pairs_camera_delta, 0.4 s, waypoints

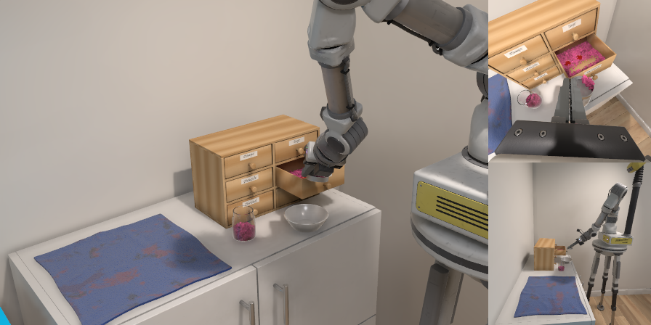R 146 22 1280, -19 32 93, 98 13 15, 2. Camera 662, -5 -92 -38

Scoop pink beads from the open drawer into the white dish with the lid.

position x=-20 y=+50 z=-8 rotation rx=-3.2 ry=-5.7 rz=-1.8 grip=-2
